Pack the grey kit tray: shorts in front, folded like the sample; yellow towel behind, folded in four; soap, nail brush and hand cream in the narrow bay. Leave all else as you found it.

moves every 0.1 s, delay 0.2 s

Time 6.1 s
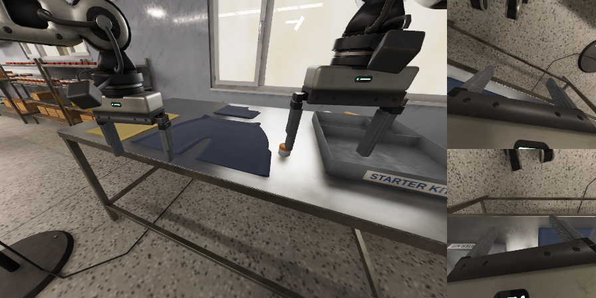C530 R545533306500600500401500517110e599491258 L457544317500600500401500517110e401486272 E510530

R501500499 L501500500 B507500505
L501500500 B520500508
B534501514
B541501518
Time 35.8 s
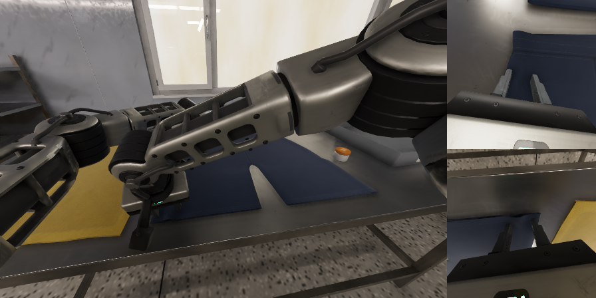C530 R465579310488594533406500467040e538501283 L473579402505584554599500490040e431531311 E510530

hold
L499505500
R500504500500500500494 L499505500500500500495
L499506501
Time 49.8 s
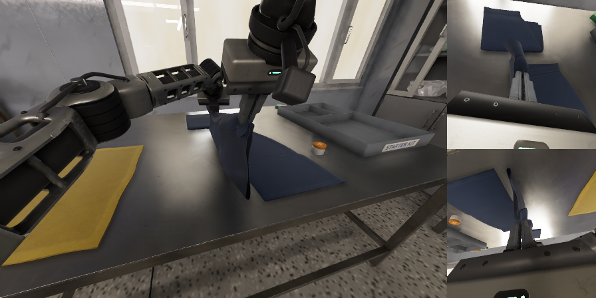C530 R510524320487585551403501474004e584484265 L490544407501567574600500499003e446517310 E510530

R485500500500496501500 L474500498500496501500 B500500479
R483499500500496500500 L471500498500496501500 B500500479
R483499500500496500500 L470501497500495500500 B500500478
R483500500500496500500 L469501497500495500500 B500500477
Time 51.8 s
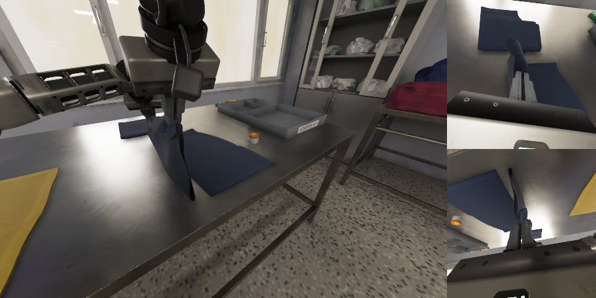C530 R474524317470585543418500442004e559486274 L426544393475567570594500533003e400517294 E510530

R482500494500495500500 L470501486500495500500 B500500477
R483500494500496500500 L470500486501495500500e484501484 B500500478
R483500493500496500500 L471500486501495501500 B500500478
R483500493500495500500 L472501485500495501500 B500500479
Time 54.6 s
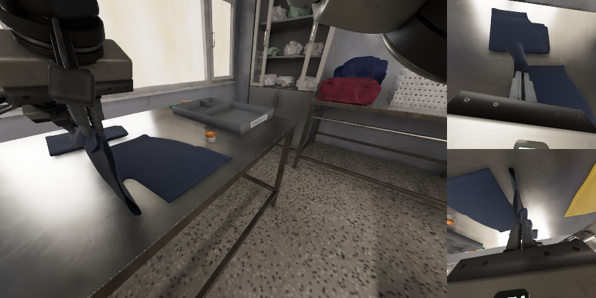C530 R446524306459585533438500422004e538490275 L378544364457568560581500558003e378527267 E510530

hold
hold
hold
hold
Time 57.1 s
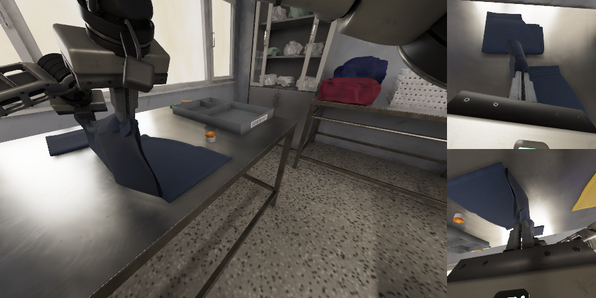C530 R455521318457584533435496424004e546492279 L386542374452568556580508559003e385522279 E510530

R526507530499504502500 L515504519496499506500
R525510529500504502500 L515506519497499506500
R525513528500504503500 L514508519497498505500
R524516527499504503500 L513510518498498503500
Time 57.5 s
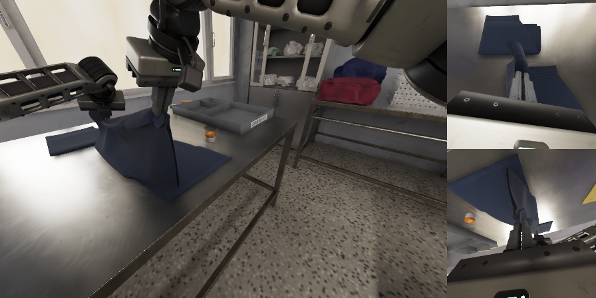C530 R466523331455582534431492428004e554496282 L393543381445567550578518561003e394519289 E510530

R523519527499503503500 L513512517
R521521525499503503500e515513505 L512514516501499501500
R521524524499504503500 L511516515501498501500
R519526522500504503500 L511517514501498500500
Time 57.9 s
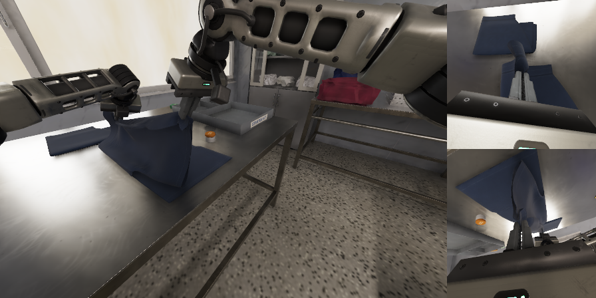C530 R476530343453581536428489431004e561503286 L399547389441566547575524562003e404519297 E510530

R518528521500504503500 L510518513
R516529518500504502500 L508518512501499500500
R514529515499504502500 L506517510501498500500
R512528513499503502500 L505517508
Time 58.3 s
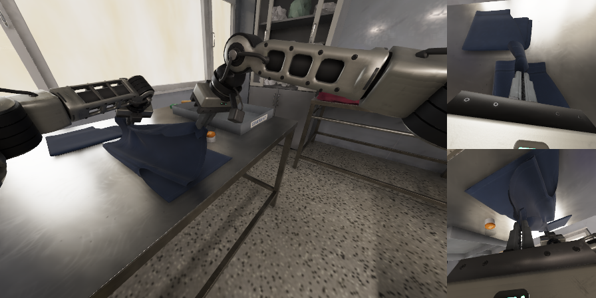C530 R484541352451579537426485435004e567510288 L404554395440566546574523564003e411521303 E510530

R510526511500503502500 L504517507500499500500
R508524509500503502500 L503515506501499500500
R507522507500503502500 L502514505501499500500
R505519505499502502500 L501512503
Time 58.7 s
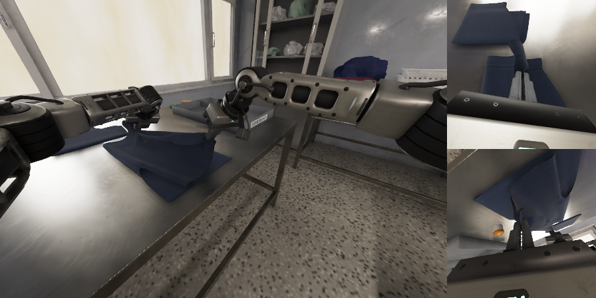C530 R489554359450577539423482439004e571518290 L408562399439566545572522565003e418526306 E510530

R503515503499502501500 L500510502
R502508501
R501503500
L498499500500499500500
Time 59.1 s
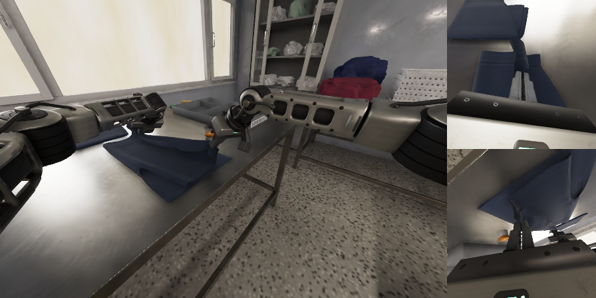C530 R491561361449576540422479441004e572522290 L409566400439566545572522566003e419528307 E510530

hold
L498500500
hold
R502504502500502501500 L499504503502500500500
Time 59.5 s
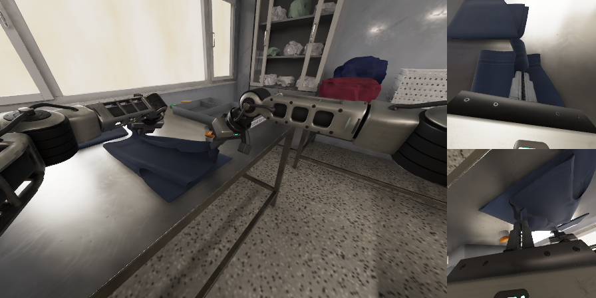C530 R491562361450577540422479441004e572522290 L409567400439566544572522566003e420528308 E510530

R504510505500504502500 L500508505503500499500
R507515508499505502500 L502510507503499498500
R508515509499505501500 L503509508504499498500
R510515510500504500500 L503508507504500497500
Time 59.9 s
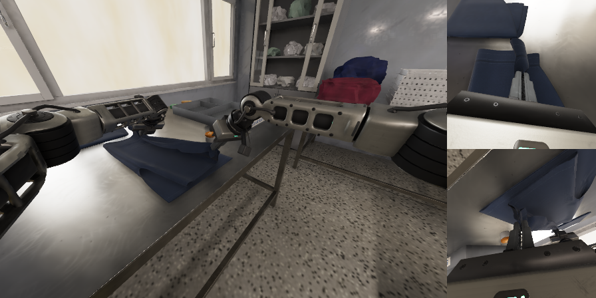C530 R492565362449576542421478443004e573524291 L409569402440566545572519567004e421529308 E510530

R509513510500503499526 L503507506504500497527
R509510509500503499500 L502505506503500497500
R506506507501503498500 L505503506502501498500
R506503508502503497500 L506501506502501498500
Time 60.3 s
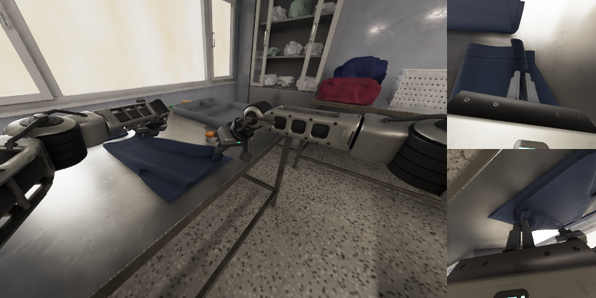C530 R496570366451576543418478447018e573527291 L411572404442566548572513568024e422531309 E510530

R507501509502503496500 L507500508503502497500
R509500511502502496500 L508499510503502496500
R509498511503502496500 L508498510503501496500
R510495511503502496500 L510496509504501497500
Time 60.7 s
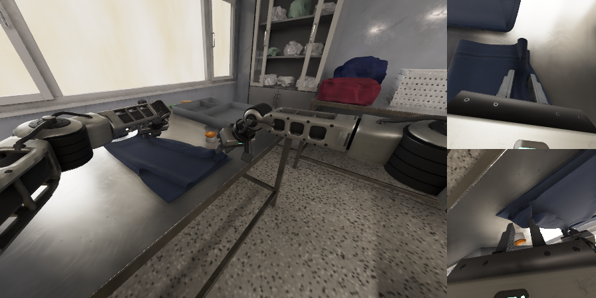C530 R499572369456576547415482450030e572527291 L413573407445566551573508568031e424532309 E510530

R510492510502503496500 L510494508504502497500
R510486507501503496500 L509487505502502498500
R509480502501502495510 L509481500500502499510
R509472497500502494500 L511473494499502498500
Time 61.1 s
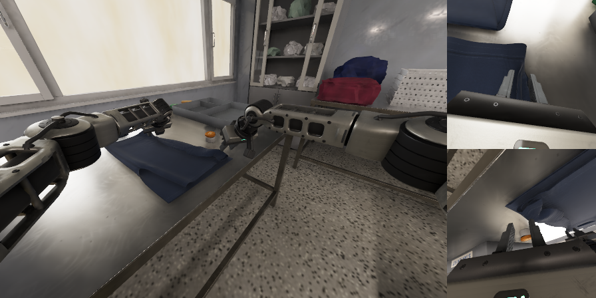C530 R503570374462577551413488452030e571525291 L417571411450566556575501566031e427532310 E510530

R509467494498502493518 L511468489497503497515
R508465491498502494500 L512465484496503497500e488477493
R506466489498502494500e496474493 L513466481496502498500
R504471489498502496500 L510471482497501498500
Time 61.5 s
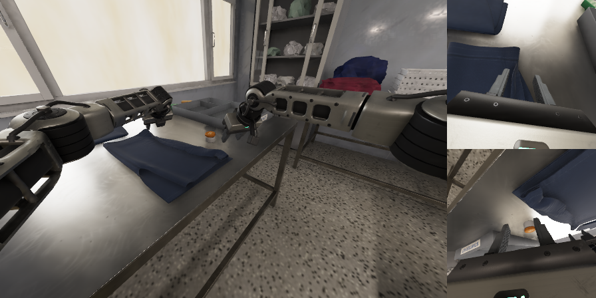C530 R507559374470580552411496455050e570518290 L421561409454568556577500564050e425527309 E510530

R501478491498501498500 L506479486498500498500
R501490495498500499500 L503490492
hold
L500500500
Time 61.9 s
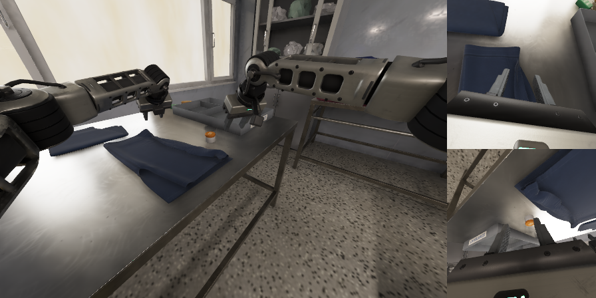C530 R509547369476583550409500458050e569509288 L426549402457572554578500562050e421519307 E510530

hold
R500500500 L500500499
L504500494498500499500
L507500487497498497500
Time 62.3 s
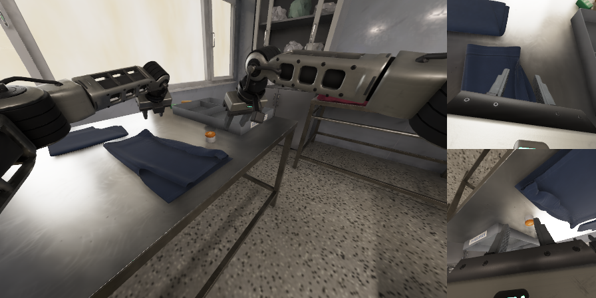C530 R509546369477584549410500457050e568509287 L426548401457572554578500562050e421518306 E510530

L510501481497497496500
L511502478496497496500
L513502476495497495500
L514502474495496495497
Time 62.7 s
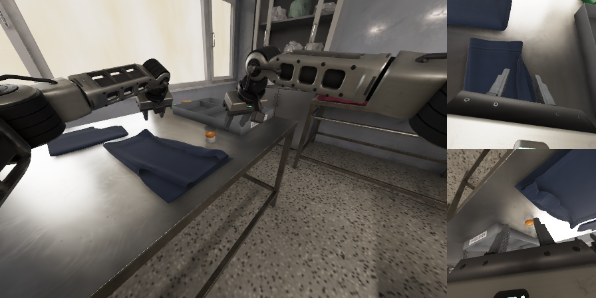C530 R509546369477584549410500457050e568509287 L429548396458575551577500564050e419518305 E510530

L514503473494496494500
L515504472494496494500
L515505471494496494500
L516505470493495494500
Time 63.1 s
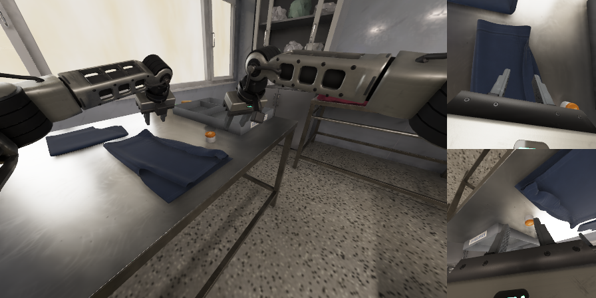C530 R509546369477584549410500457050e568509287 L434549385462582543574499568047e415517303 E510530

L516506470493495493500
L517506471493495493500
L516507471493495493500
L516507471493495493497
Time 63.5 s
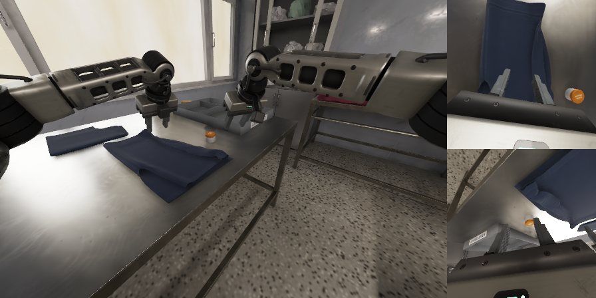C530 R509546369477584549410500457050e568509287 L441551373467589533569498573047e412517302 E510530

L515508472493495493500
L515508473493496493500e496497497
L515509474493496494500e496492495
L514509475494496494500
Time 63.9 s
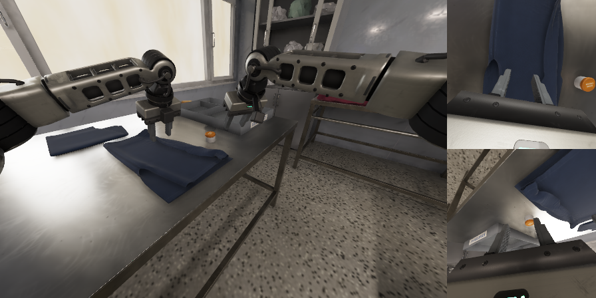C530 R509546369477584549410500457050e568509287 L448554361475594522563499578044e410518301 E510530

L514512477495496494500
L513516479496497494500
L512518481496497495500
L511519482496497495500
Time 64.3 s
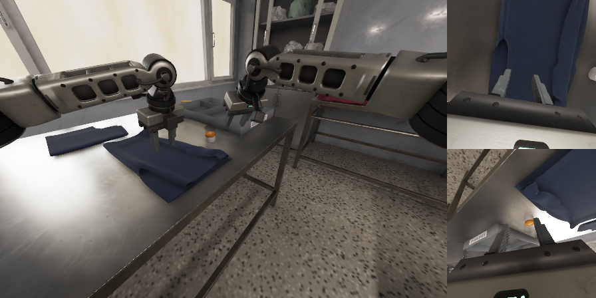C530 R509546369477584549410500457050e568509287 L455559349483598512558500581044e407518299 E510530

L510519484497497496500
L509519486497498496500
L507517488498498496500
L506515490498498497500
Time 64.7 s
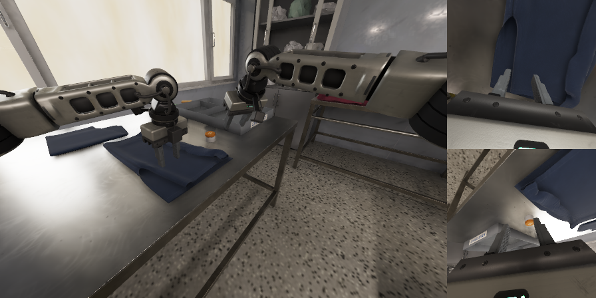C530 R509546369477584549410500457050e568509287 L459566342488599507555500584044e405521299 E510530

L504509493499499498500
hold
hold
hold
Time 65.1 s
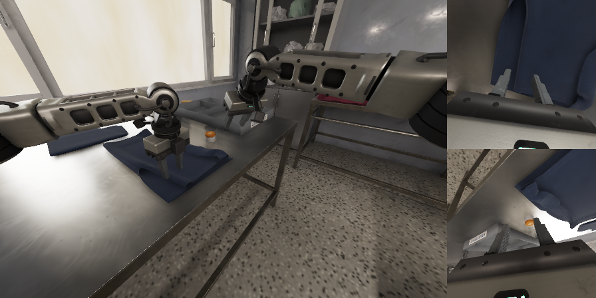C530 R509546369477584549410500457050e568509287 L462572338493600505553500585044e404524299 E510530

L500504501
L501509502
L501511501
L500510500500499500500
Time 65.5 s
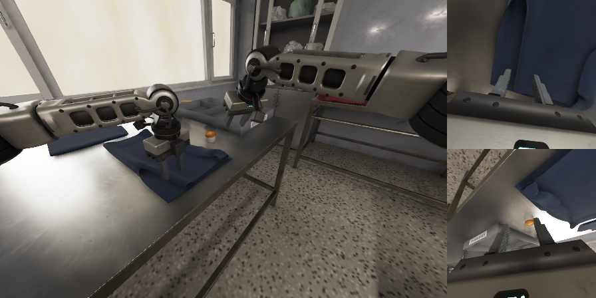C530 R509546369477584549410500457050e568509287 L462574338493600504553500585044e404525299 E510530

L500510500
L500509500
L500506500
L500504500
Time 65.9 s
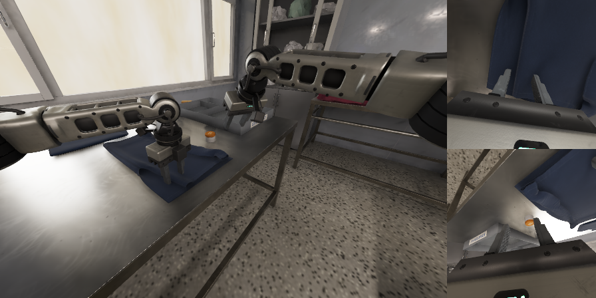C530 R509546369477584549410500457050e568509287 L462577338493600504552500585044e404526299 E510530

hold
L500501500500500500495
L500500501
L501500502500500500493
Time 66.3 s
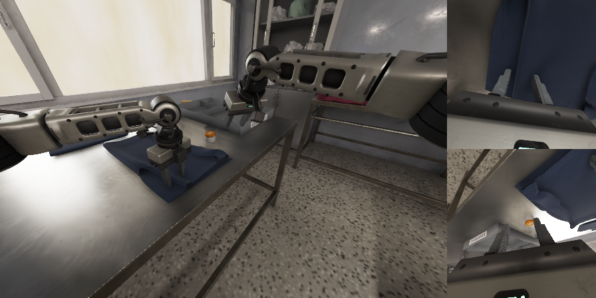C530 R509546369477584549410500457050e568509287 L462579338493600504552500585044e404527299 E510530

L502500503
L502500503500500501494
L502500503
L502500503500500500494
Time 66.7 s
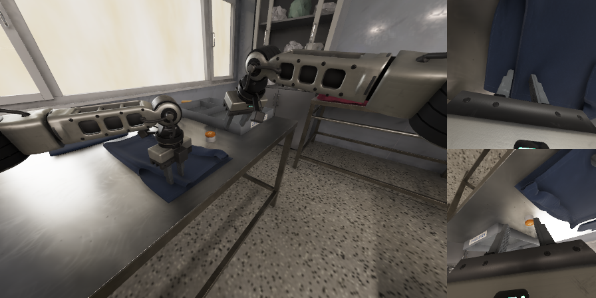C530 R509546369477584549410500457050e568509287 L462579339493600504552500585027e404527300 E510530

L502500503
L502500503500500500495
L502500503
L501500503500500500494
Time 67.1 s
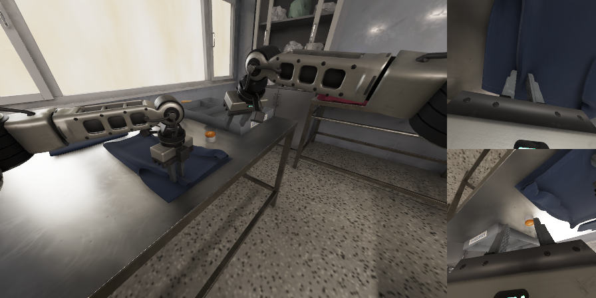C530 R509546369477584549410500457050e568509287 L463579341492600504552500585016e406527301 E510530

L501500503
L502500503500500500497
L502500503
L502500502
